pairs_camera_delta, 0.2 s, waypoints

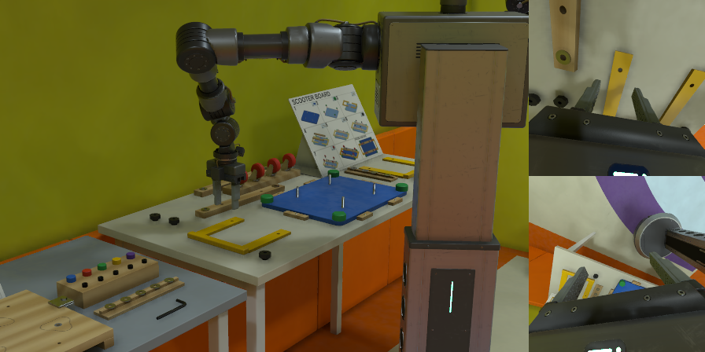R 752 -259 2293, 1 96 28, -2 28 -96, 110. L -108 76 2132, 0 96 27, 77 17 -62, 57. Base. Camera 727, 0 -96 -28

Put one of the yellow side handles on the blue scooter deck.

R: position x=+0 y=+0 z=+0 | L: position x=+1 y=+16 z=+3 rotation rx=+0.0 ry=-0.3 rz=-0.1 | base forward=+0 left=+0 turn_left=+0.0
